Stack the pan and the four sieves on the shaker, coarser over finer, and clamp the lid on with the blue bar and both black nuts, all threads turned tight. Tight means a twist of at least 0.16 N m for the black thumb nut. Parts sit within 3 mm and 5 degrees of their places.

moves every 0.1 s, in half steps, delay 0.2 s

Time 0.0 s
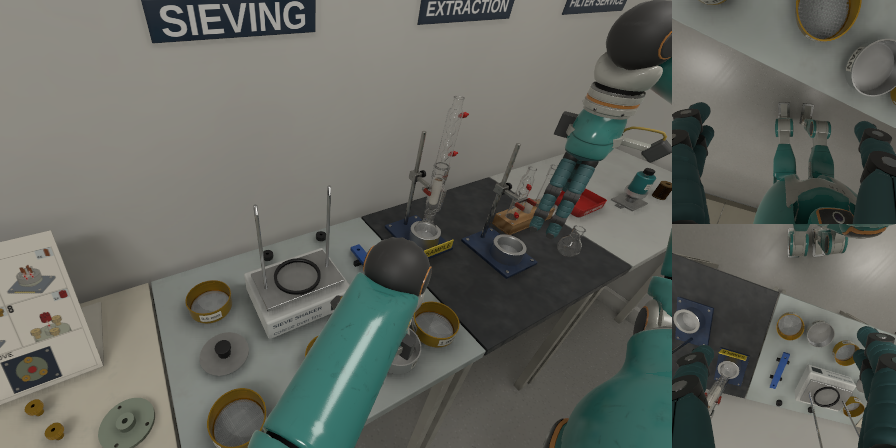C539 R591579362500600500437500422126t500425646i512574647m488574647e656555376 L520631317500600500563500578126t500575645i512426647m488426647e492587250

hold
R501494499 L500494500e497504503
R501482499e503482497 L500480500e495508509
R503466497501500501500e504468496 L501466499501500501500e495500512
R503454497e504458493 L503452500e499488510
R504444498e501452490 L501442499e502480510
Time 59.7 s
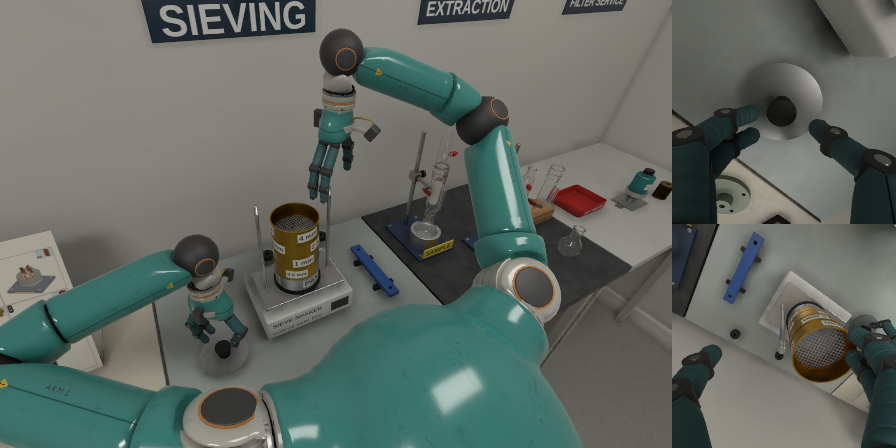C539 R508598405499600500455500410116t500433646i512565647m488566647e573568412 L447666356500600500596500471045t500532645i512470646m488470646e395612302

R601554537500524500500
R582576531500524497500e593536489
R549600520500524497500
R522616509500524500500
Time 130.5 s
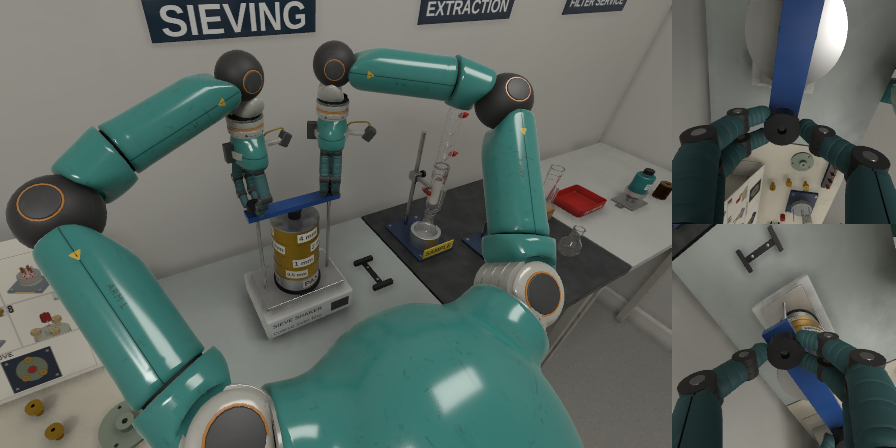C539 R502602406500600500502500400023t500479645i512518646m488519646e576555402 L466601386499600500557500418023t500520645i512480647m488481646e423569332

hold
L500500500499530499500
L500500500499560499500e501498499
L500500500500570500500e503492494
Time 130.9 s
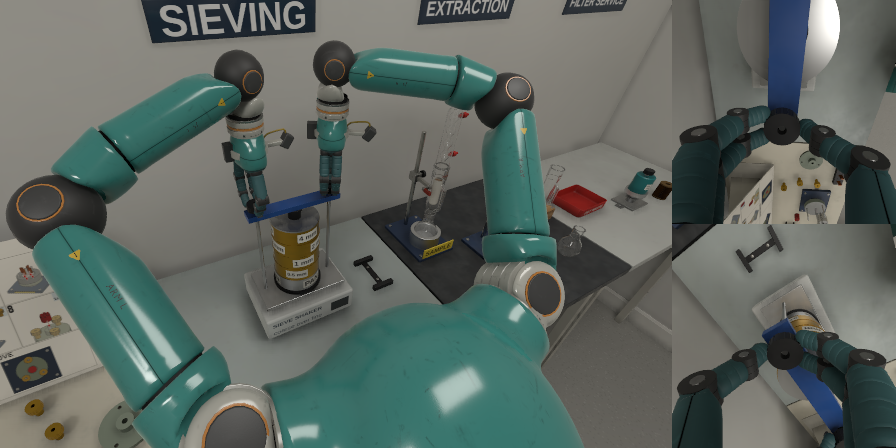C539 R502602406500600500502500400023t500479645i512518646m488519646e576555402 L466601386499600500546500411023t500520645i512480647m488481646e422569332

L500500500500566500500
L500500500500542500500
L503500500500516500500
hold
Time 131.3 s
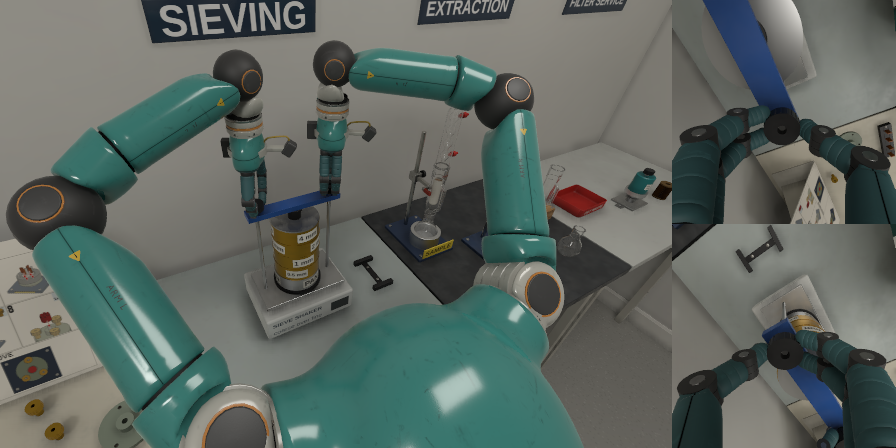C539 R502602406500600500502500400023t500479645i512518646m488519646e576555402 L466601386500600500500500400023t500521645i512480647m488481646e422569332

hold
L500500500500528500500
L500500500500552500500e499506504
L503500500500538500500
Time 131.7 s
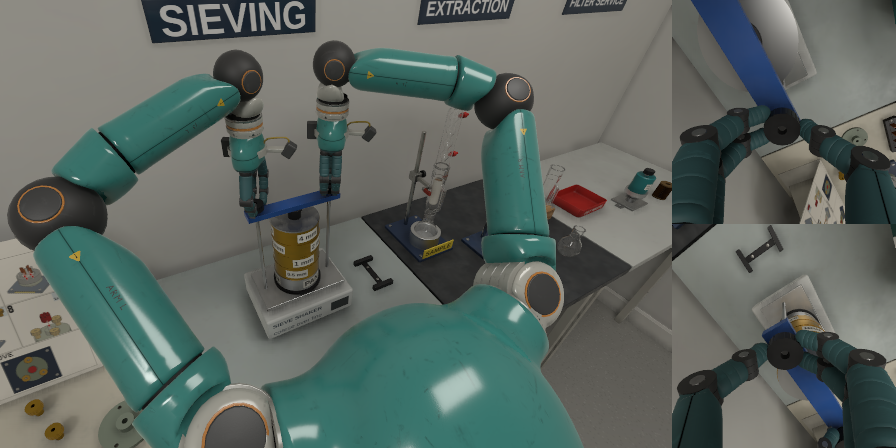C539 R502602406500600500502500400023t500479645i512518646m488519646e576555402 L466601386499600500495500400023t500521645i512480647m488481646e422570332

hold
hold
L501500499499528499500
L501500499499552499500
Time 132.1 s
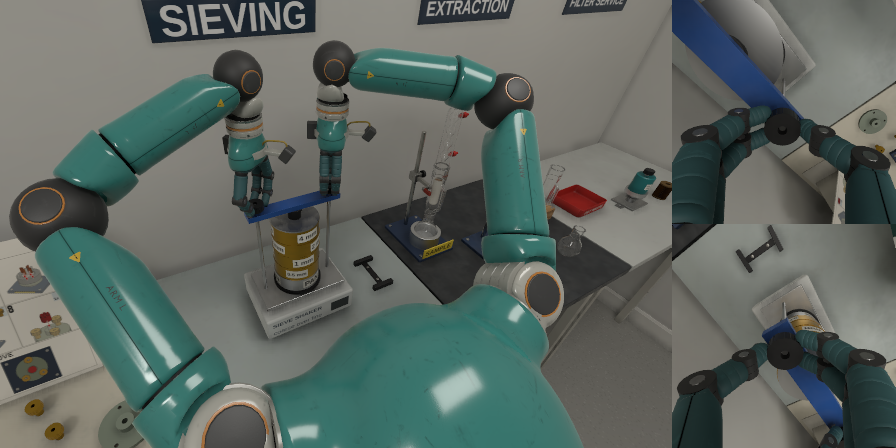C539 R502602406500600500502500400023t500479645i512518646m488519646e576555402 L466601386499600500473500404022t500520645i512481647m488481646e422570333

L501500499500538500500
hold
L501500499499504501500
hold
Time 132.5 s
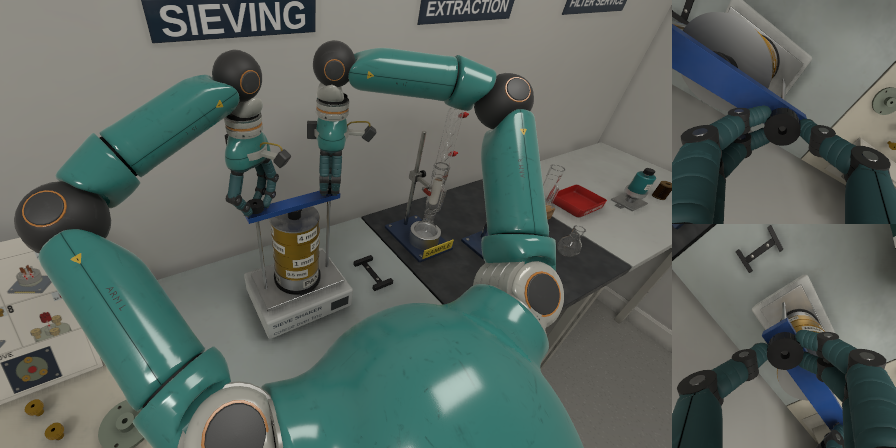C539 R502602406500600500502500400023t500479645i512518646m488519646e576555402 L466601386500600500451500413022t500520645i512481647m488481646e422572334

hold
R500500500t500511496i500495498m500490497 L501498499t500489496i500509497m500508498
Rt500504499i500498500m500497499e500506506 Lt500496499i500503499m500503499
R500498500t500499500i500501500m500501500 L501498499t500501500i500499500m500499500
Rt500498500i500502500m500502500 Lt500502500i500498500m500498500
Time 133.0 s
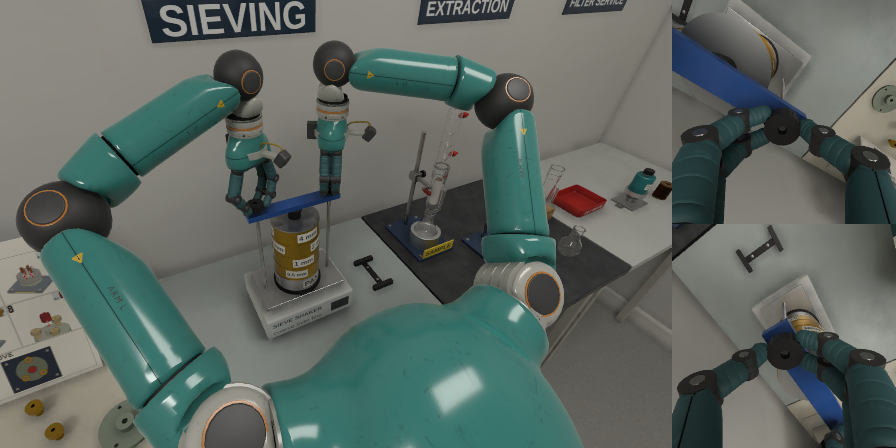C539 R502602406500600500502500400023t500479645i512518646m488519646e576555402 L466601386499600500450499413022t500520645i512481647m488481646e422572334

R500500500t500497500i500503500m500503500 Lt500503500i500497500m500497500
R500496500t500496500i500504500m500504500 L500496500t500504500i500496500m500496500
R501478501t500491500i500511500m500509500e497502503 L500480500501500499500t500509500i500491500m500490500
R506458500t500493500e496506504 L498462496t500507500
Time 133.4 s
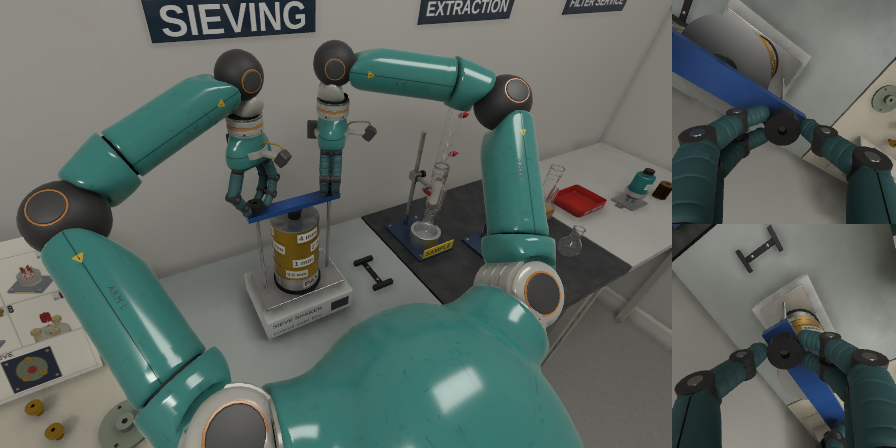C539 R502602406500600500501500400028t500476645i512521647m488522647e576556403 L466601386499600500450499413027t500523645i512478647m488478647e422572334

R523444502i500507500e507504504 L495446485t500505500m500494500
R544440505 L490438469t500502500e507466474
R564454509 L485446451e493464454
R580476510 L481464437e481472443
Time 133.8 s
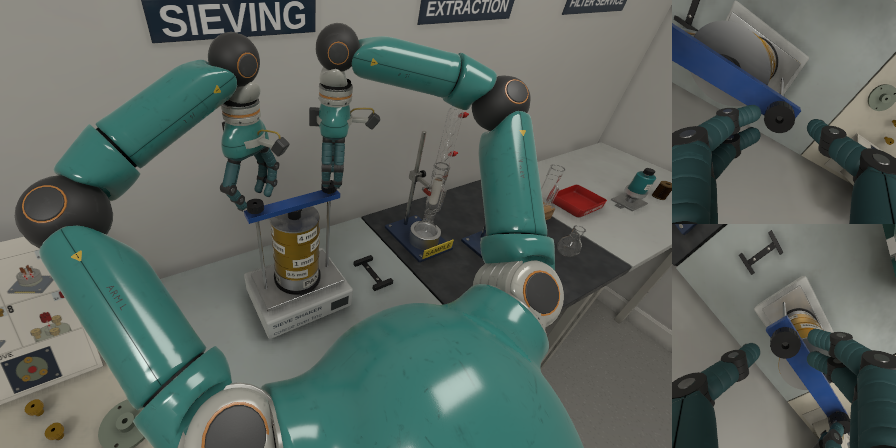C539 R504594407500600500501500400044t500469646i512530647m488530647e576557403 L465594384500600500450500414043t500531645i512470647m488470647e423569333

R586488509501500499500 L481478437e477482445
R584494511 L483488447499500499500e479490452
R576494511e561526507 L488494460e485494463
R564496509500500500500e549528509 L493496472e490496475
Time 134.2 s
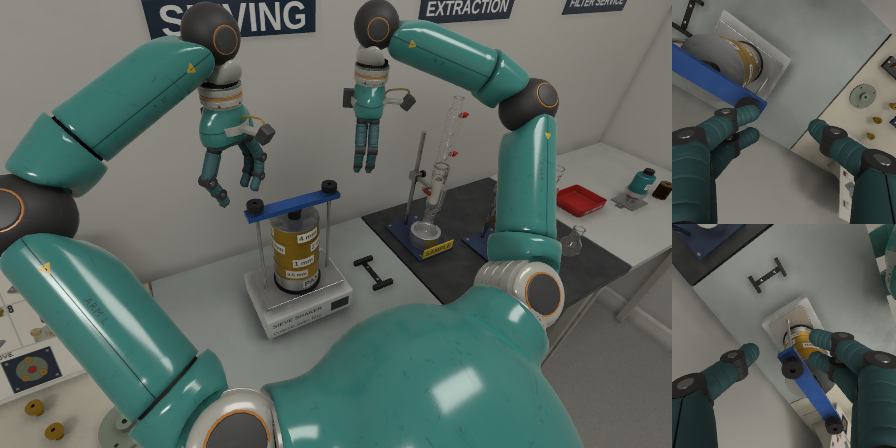C539 R521587409500600500501500400045t500468646i512531647m488531647e590557403 L462585372500600501450501414044t500531645i512470647m488469647e420563322

R548498506 L496498486
R533498505 L498498496
R517498502
hold
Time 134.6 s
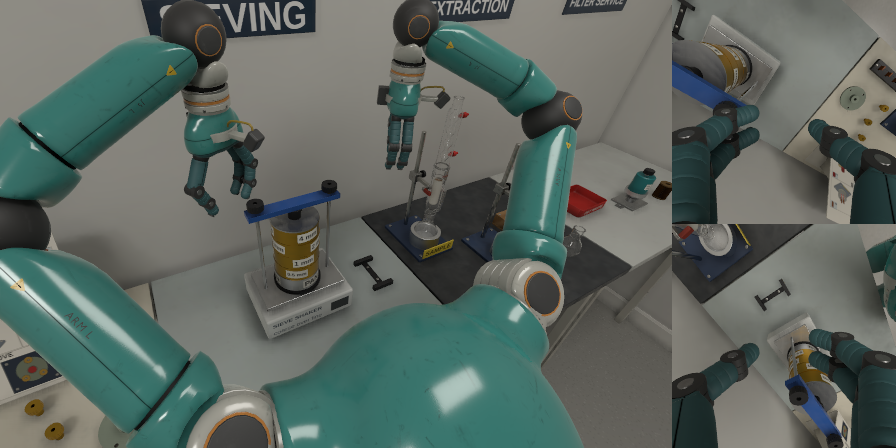C539 R535586410499600500501500400045t500468646i512531647m488531647e601562403 L460584366500600500450500414044t500531645i512470647m488469647e418562316

hold
hold
hold
hold
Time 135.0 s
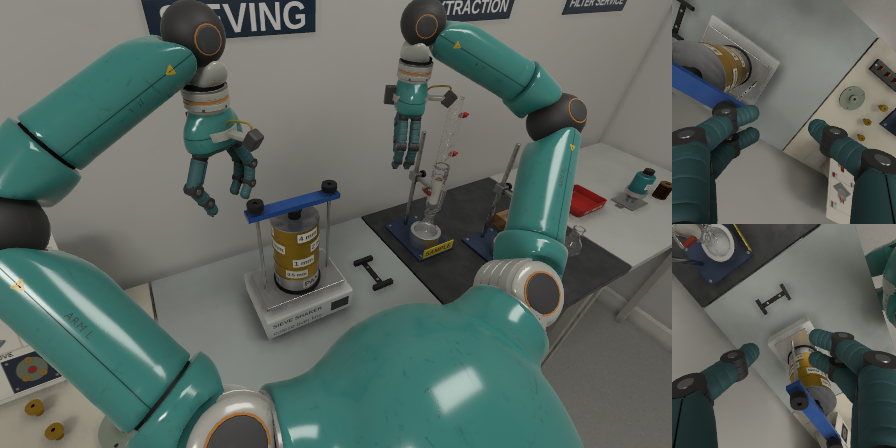C539 R537586411500600500501500400045t500468646i512531647m488531647e603563403 L460584365500600500450500414044t500531645i512470647m488469647e418562316

hold
hold
hold
hold
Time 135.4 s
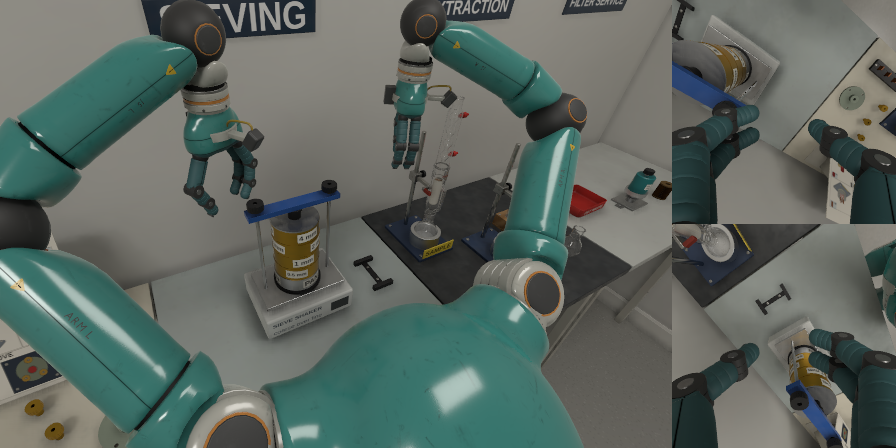C539 R537586411500600500501500400045t500468646i512531647m488531647e603563403 L460584365500600500450500414044t500531645i512470647m488469647e418562316

hold
hold
hold
hold
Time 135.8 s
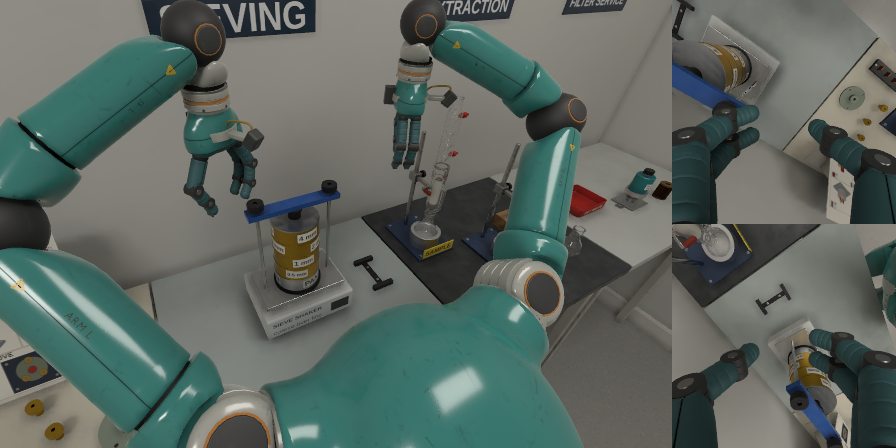C539 R537586411500600500501500400045t500468646i512531647m488531647e603563403 L460584365500600500450500414044t500531645i512470647m488469647e418562316

done
